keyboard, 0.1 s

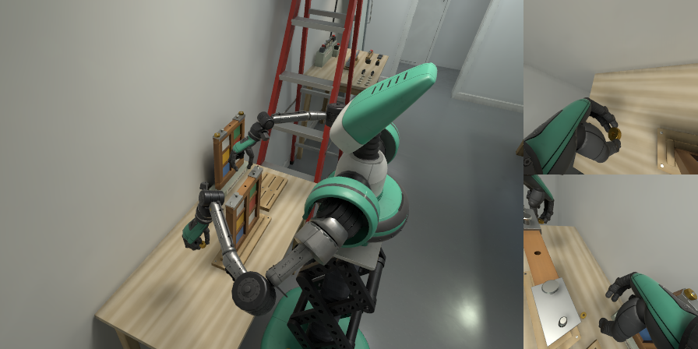R -36 868 1139, 7 99 -14, -99 5 -16, 38, tips 15 20 124, 23 73 125, 6 73 125, -10 40 66, -21 39 60. L -162 931 772, 29 96 7, 92 -30 26, 17, tips 15 -28 124, 24 -61 125, 6 -61 125, -10 -42 56, -22 -42 51. Base. Camera 1158, 3 62 78, 100 -5 0

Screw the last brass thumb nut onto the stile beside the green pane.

R> a5 f20 w6 q3 L> d8 r19 w10 q2 x15
